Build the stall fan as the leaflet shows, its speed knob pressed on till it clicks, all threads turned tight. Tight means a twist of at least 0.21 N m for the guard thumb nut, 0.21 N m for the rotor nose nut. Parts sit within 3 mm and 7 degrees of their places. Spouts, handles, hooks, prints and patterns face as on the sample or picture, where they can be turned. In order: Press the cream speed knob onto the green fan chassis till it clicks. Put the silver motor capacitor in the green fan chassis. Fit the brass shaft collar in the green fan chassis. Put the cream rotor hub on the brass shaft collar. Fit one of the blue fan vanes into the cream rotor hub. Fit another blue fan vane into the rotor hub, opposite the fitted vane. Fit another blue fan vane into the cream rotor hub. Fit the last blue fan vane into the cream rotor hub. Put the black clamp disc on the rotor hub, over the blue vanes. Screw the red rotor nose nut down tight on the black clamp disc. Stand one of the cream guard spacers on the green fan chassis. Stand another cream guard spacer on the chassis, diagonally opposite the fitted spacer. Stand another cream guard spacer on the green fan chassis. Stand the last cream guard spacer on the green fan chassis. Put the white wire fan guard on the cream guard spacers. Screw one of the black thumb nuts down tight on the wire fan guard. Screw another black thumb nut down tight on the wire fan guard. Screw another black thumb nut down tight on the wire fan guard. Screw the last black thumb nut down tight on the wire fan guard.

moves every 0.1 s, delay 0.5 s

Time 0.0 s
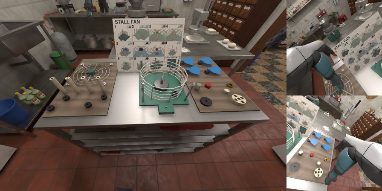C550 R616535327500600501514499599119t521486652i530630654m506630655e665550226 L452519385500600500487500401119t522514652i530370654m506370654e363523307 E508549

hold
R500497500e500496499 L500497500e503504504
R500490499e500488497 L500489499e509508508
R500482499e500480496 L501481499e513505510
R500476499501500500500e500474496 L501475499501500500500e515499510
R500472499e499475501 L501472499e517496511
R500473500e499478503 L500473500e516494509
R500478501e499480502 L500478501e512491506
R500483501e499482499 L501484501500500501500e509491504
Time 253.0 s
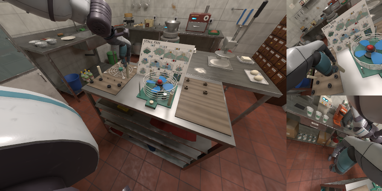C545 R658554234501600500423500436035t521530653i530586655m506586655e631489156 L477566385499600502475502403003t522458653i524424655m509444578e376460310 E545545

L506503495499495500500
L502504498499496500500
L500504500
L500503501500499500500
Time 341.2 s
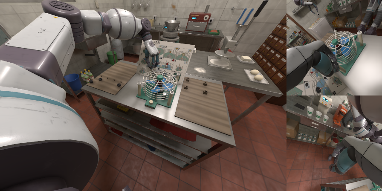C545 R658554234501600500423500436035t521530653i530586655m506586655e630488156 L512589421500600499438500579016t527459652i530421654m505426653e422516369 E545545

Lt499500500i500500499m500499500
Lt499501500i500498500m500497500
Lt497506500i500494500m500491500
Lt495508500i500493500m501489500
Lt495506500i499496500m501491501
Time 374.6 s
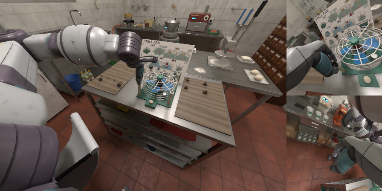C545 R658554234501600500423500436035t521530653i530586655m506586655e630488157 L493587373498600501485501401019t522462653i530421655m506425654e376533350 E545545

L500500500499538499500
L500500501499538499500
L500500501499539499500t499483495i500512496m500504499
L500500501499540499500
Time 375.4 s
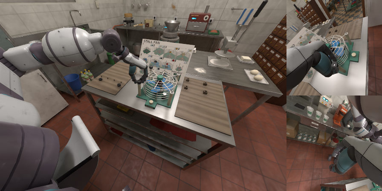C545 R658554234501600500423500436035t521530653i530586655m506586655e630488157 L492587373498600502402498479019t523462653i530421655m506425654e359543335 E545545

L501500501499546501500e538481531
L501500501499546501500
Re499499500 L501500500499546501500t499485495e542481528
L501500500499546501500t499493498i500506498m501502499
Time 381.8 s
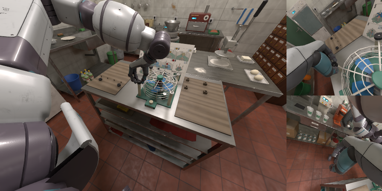C545 R658554234501600500423500436035t521530653i530586655m506586655e630487156 L494587373499600500584501446019t522462653i530422654m505424655e411499362 E545545

L498498500500546498500
L499498500500546498500
L499498499500546498500
L499498499500545498500
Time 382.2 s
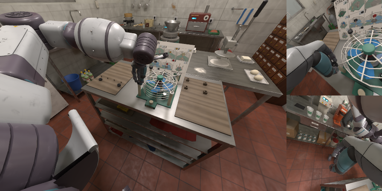C545 R658554234501600500423500436035t521530653i530586655m506586655e630487156 L494587373498600501534501406019t522462653i530422654m505424655e391521359 E545545

L499498500500543498500
L499498500500541498500
L499498500499540498500
L499498500499539498500
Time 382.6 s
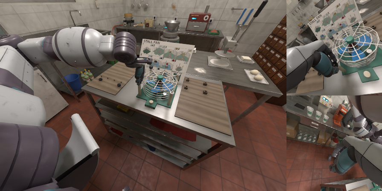C545 R658554234501600500423500436035t521530653i530586655m506586655e630488157 L493587373497600501468500405019t522462653i530422654m505424655e371536346 E545545

L499498500499539499500
L499498500499539499500
L500498500499540499500t499484496
L500498500499541499500
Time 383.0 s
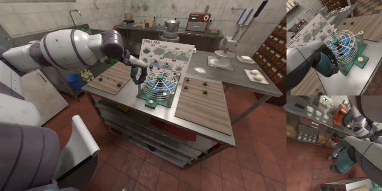C545 R658554234501600500423500436035t521530653i530586655m506586655e630487157 L493588373497600502419499441019t522462653i530422654m505424655e360543335 E545545

L500498500499543500500
L500498501499544500500
L500498501499545501500
Re500500500 L500498501499546501500e538481530
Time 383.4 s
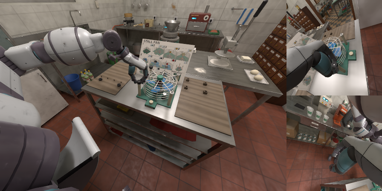C545 R658554234501600500423500436035t521530653i530586655m506586655e630487156 L492588373498600502400498495019t522461653i530421654m505423655e360542335 E545545

L501498501500546501500
L500498501500547501500t501486495i499509497
L501498500500546501500t500494498i500505499m500503499
L501498500500546501500t500501500i500501500m500501500e541482522
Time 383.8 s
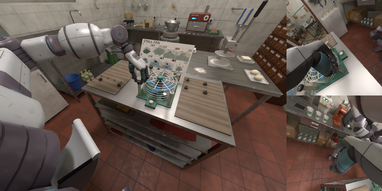C545 R658554234501600500423500436035t521530653i530586655m506586655e630487156 L492588373499600501417499555019t521461653i530421654m505423655e368538344 E545545

L500498500500541501500i500499500m500499500
L500498500500533502500
L500499500500520502500t500500499i500499500m500499500
Lt500501500i500498500m500498500
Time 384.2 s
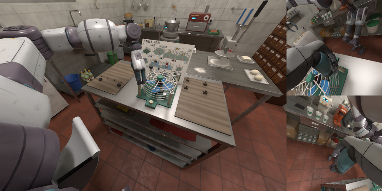C545 R658554234501600500423500436035t521530653i530586655m506586655e630487157 L492588373500600501470499595019t520461653i530421654m505422655e384531355 E545545

L500500500500494501500t499505500i500494500m500493499
L500500499500482500500t499506500m501492499
L499500499501469500500t500505500m501495500
L499500499500460500500t501502500i500499500m500499500e467508483
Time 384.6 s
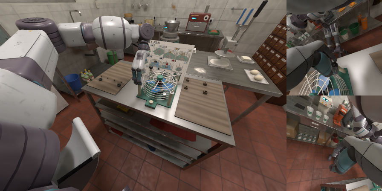C545 R658554234501600500423500436035t521530653i530586655m506586655e630487157 L492588373500600500524500597023t521464653i530420655m505421655e398526363 E545545

L499500499500456499500t501500500m500501500
L499500499500455499500
L499500499500455499500t500499500
L500500499500455499500
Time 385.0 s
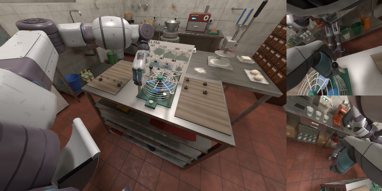C545 R658554234501600500423500436035t521530653i530586655m506586655e630487157 L492588373499600500510500600034t521469653i530415655m506414654e398526363 E545545

L501500499500455499500
L501500499500455499500
L500500499500455498500
Re500500500 L500500499500456498500e473517473
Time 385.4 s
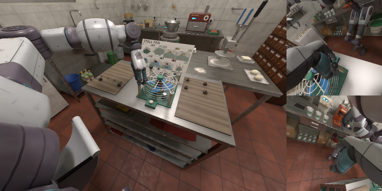C545 R658554234501600500423500436035t521530653i530586655m506586655e630487157 L492587373498600501449498586035t521470653i530414655m506414655e383531355 E545545

L501499499501458499500
L502499499501460499500
L501500499501461499500
L501500499501461499500e493506492
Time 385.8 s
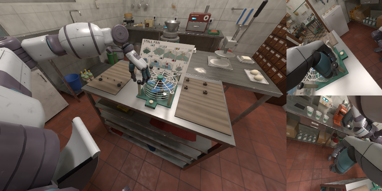C545 R658554234501600500423500436035t521530653i530586655m506586655e630487157 L492588373497600501407497537034t521469653i530414655m506414655e369538344 E545545

L501499499501460499500
L501499500501460500500
L501500500500459500500
L502500500501458500500
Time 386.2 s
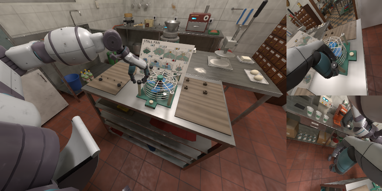C545 R658554234501600500423500436035t521530653i530586655m506586655e630487157 L493588373498600500403498477034t521469653i530414655m506414655e360543336 E545545

L502500501501456501500
L501500501501455501500
L501500501501455501500t500499500i500501500m500501500e544478536
Re501502499 L501499500501461501500t500496500i500505500m500505500
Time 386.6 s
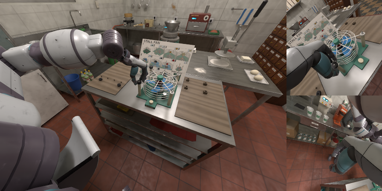C545 R658554234501600500423500436035t521530653i530586655m506586655e630487157 L493587373499600500432499427034t521469653i530414655m506414655e360543335 E545545

L501499500501469502500t500495500m500505500e538482525
L500500500500481502500t500495500i500505500m500505500
L501499500500492501500t500496500i500505500m500505500
L499501500500498501500t500501500i500505500m500505500
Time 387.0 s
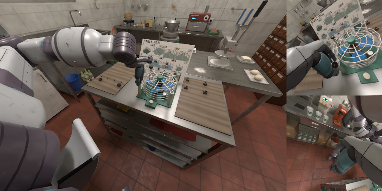C545 R658554234501600500423500436035t521530653i530586655m506586655e630488157 L493587373501600500489500401034t521469653i530414655m506414655e371537346 E545545

L499500500i500501500m500505500
Lt500495499i499504499m500501499
L500501499500508500500t501481495i499511496m500503498
L500501499500518500500t503469490i499520493m500508496
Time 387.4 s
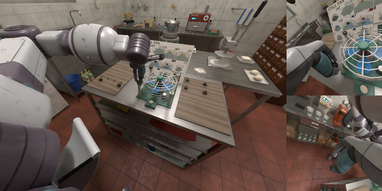C545 R658555234501600500423500436035t521530653i530586655m506586655e630488157 L494588373500600501527501404025t521465653i530420655m506420655e384531356 E545545

L500500499500529500500t505463485i499526490m501512495
L499500499500538499500
L499500499500542499500t504464486i500527490
L499500499500543499500e461522464
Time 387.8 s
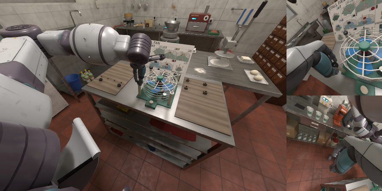C545 R658555234501600500423500436035t521530653i530586655m506586655e630488157 L494588373500600501526501403022t521465653i530421655m506424654e386531357 E545545

L499500499500543499500
L500501499499543498500
L500501500499541498500e483512480
L499501500499540498500
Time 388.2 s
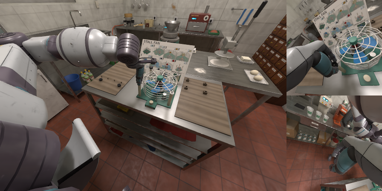C545 R658554234501600500423500436035t521530653i530586655m506586655e630488156 L494588373499600501481501402018t522462653i529421655m506425654e375535349 E545545

L500501500499540499500i496523490m501513494
L500501500499539499500
L500501501500539499500
L500501501500540500500
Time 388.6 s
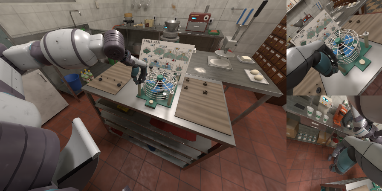C545 R658553234501600500423500436035t521530653i530586655m506586655e630488156 L493587373498600501427499432016t522461653i533424654m506424654e361541337 E545545

L500501501499541500500
L500501501499539500500
L501500501499535500500
L501500500500526501500
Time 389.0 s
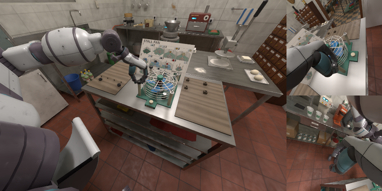C545 R658553234501600500423500436035t521530653i530586655m506586655e630488156 L492587373499600501401499483016t522461653i532424654m506424654e359543334 E545545

L501500500500519501500i497524490m501511495
L500500500500515501500
L500500500499515501500
L500500500500515501500e513492510
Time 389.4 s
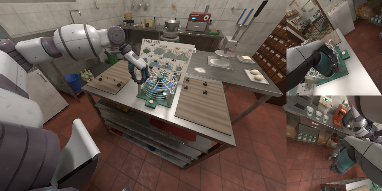C545 R658553234501600500423500436035t521530653i530586655m506586655e630488156 L492588373500600501408499540016t523461653i532424654m505425654e365539341 E545545

L500500500500515500500
L500500500500515500500
Re500502500 L500500500500515501500e514492510
L500500499500514501500t498466486
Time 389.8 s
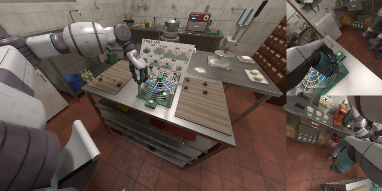C545 R658553234501600500423500436035t521530653i530586655m506586655e630488156 L492588373499600501423499563016t524461653i532423654m505426653e372537347 E545545

L500500499500515500500
L500500500500515500500
L500500500500515501500
L500500500500515501500
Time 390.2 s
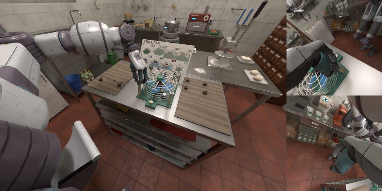C545 R658555234501600500423500436035t521530653i530586655m506586655e630488157 L493589373500600501438499579016t526461653i531423655m505426653e377535351 E545545

L499500500500515500500t496466485i498526489m501509496
L499500500500515500500
L499500500500515500500
L500500499500515500500e514493507
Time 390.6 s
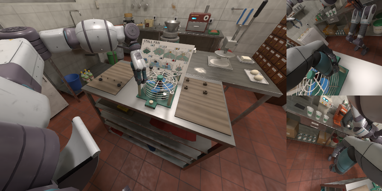C545 R658554234501600500423500436035t521530653i530586655m506586655e630488156 L492588373499600501456499590015t526460653i531423655m505427653e382532354 E545545

L500500499500514501500t494467486m502509496
hold
hold
hold
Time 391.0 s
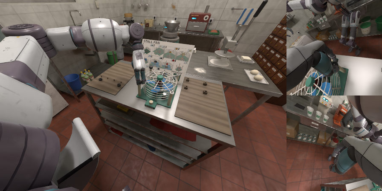C545 R658554234501600500423500436035t521530653i530586655m506586655e630488156 L492588373499600500475499597015t526460652i532423655m505427653e387530358 E545545

L499500499500507500500
L499500499500512500500t492467486
L499500499501514500500
L499500499501514500500
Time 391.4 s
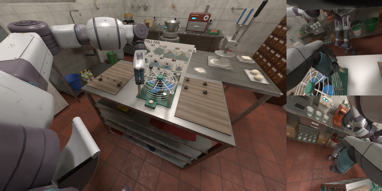C545 R658554234501600500423500436035t521530653i530586655m506586655e630488156 L493588373499600500489500599015t527460652i532423655m505427653e392528360 E545545

L499500499500513500500
L499500500500513501500
L499500500500513501500t490467486
L499500500500513500500e510495504
